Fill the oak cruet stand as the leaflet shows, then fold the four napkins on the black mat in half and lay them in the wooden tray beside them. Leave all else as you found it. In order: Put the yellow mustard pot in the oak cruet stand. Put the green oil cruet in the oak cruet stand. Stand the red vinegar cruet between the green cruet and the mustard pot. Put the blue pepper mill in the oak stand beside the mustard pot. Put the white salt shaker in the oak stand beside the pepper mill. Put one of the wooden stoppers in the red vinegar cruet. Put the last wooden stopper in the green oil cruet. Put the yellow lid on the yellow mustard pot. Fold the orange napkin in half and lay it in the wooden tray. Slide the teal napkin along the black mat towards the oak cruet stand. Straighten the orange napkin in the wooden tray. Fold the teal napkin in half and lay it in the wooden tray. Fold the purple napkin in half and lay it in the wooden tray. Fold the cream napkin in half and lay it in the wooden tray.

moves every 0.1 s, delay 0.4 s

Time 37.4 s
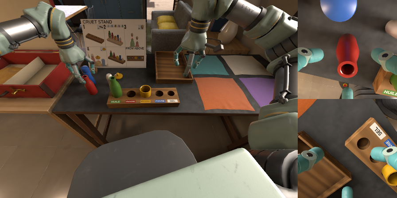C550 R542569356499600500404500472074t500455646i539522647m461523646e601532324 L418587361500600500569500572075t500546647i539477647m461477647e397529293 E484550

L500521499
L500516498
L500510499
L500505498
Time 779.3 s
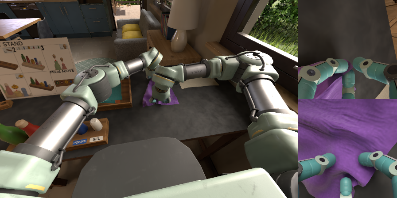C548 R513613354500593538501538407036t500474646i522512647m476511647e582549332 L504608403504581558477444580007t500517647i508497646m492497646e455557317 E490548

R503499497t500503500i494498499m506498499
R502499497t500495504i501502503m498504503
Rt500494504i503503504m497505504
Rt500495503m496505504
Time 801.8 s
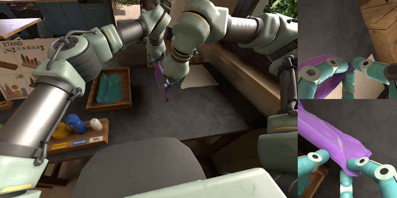C548 R516573340489596526516527405020t500463647i508503646m492503646e591526324 L505573395503584554478448582007t500517647i508497646m492497646e452533315 E490548

R478494509502500501500 L477494509
R478495509502501501500 L477495509
R478497510502501502500 L478496509501500500500
R478498510 L479498510502500500500
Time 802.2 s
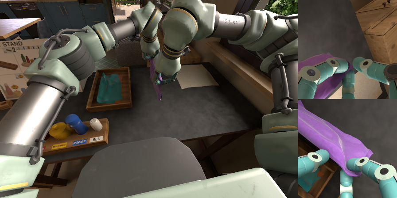C548 R509572344488595527515529406020t500463647i508503646m492503646e585525326 L498572398503583555478447582007t500517647i508497646m492497646e448533315 E490548

R479499510 L479499511
R479499511501500500500 L479500511502500499500
R479499511502500500500 L479499511
R479499511 L479499510502500499500
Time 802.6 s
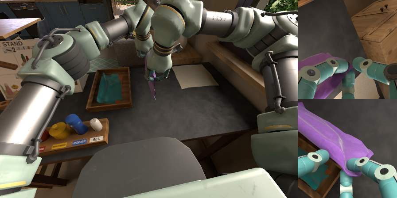C548 R502571347486595529514531406020t500463647i508503646m492503646e579525328 L491571402503582557477446581007t500517647i508497646m492497646e444533315 E490548

R479499510502500501500 L479499510
R479499510 L479500510502500499500
R479499511502500501500 L479500510
R479499511 L479500510502499499500
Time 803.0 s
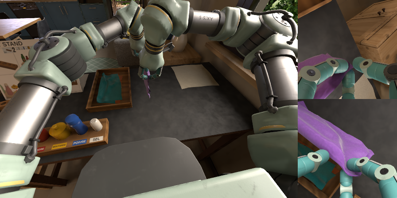C548 R495571351486594530514532406020t500463647i508503646m492503646e573524330 L485571406503581558477444580007t500517647i508497646m492497646e441534316 E490548

R479499511502500501500 L479500510
R480500510 L481500510
R482500509 L483500509502500500500
R485500507501500501500 L486499507
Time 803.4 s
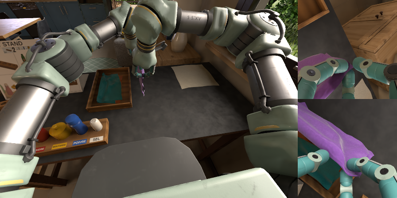C548 R489571355486594532513534407020t500463647i508503646m492503646e567525332 L479571410504580559476443579007t500517647i508497646m492497646e439535316 E490548

R489499505 L489499504
R493499503 L492499502
hold
R498499500
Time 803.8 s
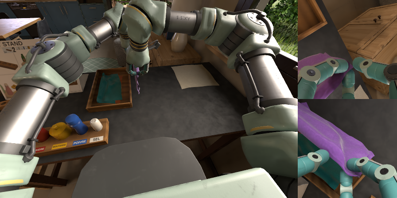C548 R483571358485593533513535407020t500463647i508503646m492503646e561525332 L473572413504580561476442578007t500517647i508497646m492497646e438536316 E490548

L499498498
hold
hold
hold
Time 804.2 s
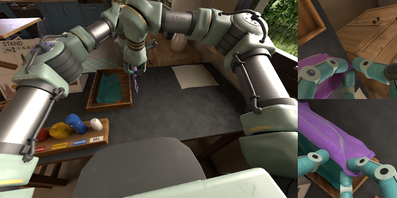C548 R481572359484593533513535407020t500463647i508503646m492503646e560525333 L471572415504579561476442578007t500517647i508497646m492497646e438537316 E490548

hold
hold
hold
L500500498500500499500
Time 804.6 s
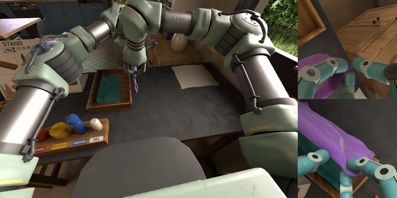C548 R481572360484593533513535407020t500463647i508503646m492503646e560525333 L471572415504579561476442578007t500517647i508497646m492497646e438537316 E490548

R500501499 L499502498
R500503498 L499505497
R499507498 L498508497
R499509498 L498511497500500499500
R499512499 L498514497
R499513499 L498516497500500498500
R499514498 L499517497
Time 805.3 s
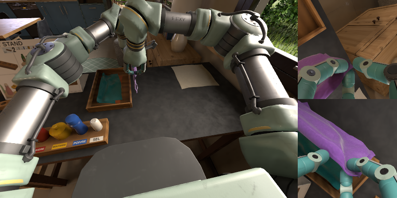C548 R481572359484593533513535407020t500463647i508503646m492503646e560526333 L471573415505579561475442578007t500517647i508497646m492497646e437538316 E490548

R499515498 L498517498499500498500
R498514498 L497517498e501516501
R496513498 L495515497e498515501
R493513497501500501500 L492514496e495515501
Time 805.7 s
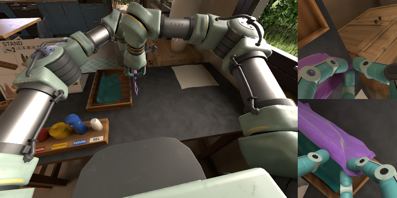C548 R481577359484593533513535407020t500463647i508503646m492503646e560529334 L471578414506579561475442578007t500517647i508497646m492497646e435541316 E490548

R489512496 L489511496500500501500
R486510496501500502500 L486509495
R483508496501500502500 L483507495500500502500
R481508495501500502500 L480505495499500503500
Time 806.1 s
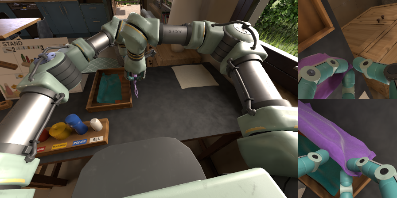C548 R480581359484593533513535407020t500463647i508503646m492503646e559532334 L470584414507580560474444578007t500517647i508497646m492497646e433545316 E490548

R479508495501500502500 L480505495499500503500
R479508495501501503500 L479505495499500503500
R480508495501500503500 L480505495500500503500
R480508495501500503500 L480506495499500503500
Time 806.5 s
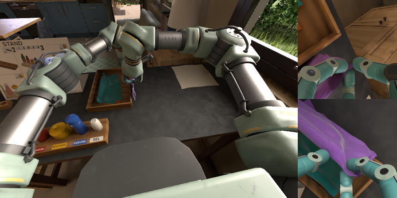C548 R476585358482592534512536408020t500463647i508503646m492503646e555535335 L465587413506580560475443578007t500517647i508497646m492497646e428547315 E490548

R480508495502500503500 L480507495499500504500
R480509495502500504500 L480509494499500504500
R480510495501501504500 L480510494499500504500
R480511495501501504500 L480510495499500504500
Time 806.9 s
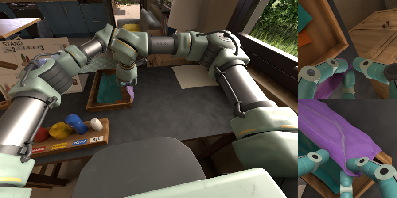C548 R469588357480592535511538408020t500463647i508503646m492503646e550538336 L458589412503581559477443579007t500517647i508497646m492497646e424548314 E490548

R480511495501500504500 L481510495499500504500
R480511495501500504500 L480510495499500504500
R480511495 L481510495499500504500
R480510496501500503500 L480510495498500504500
